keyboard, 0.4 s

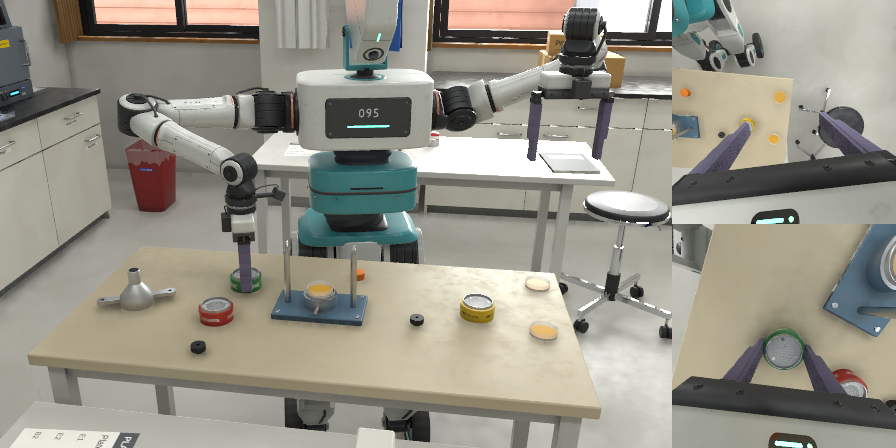R -205 673 1319, 0 100 0, 17 0 -99, 70. L 475 377 1308, 0 100 0, 100 0 8, 128. Base. Camera 693, 0 38 93, 100 0 0

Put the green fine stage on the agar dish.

R> d35 r33 w6 x6
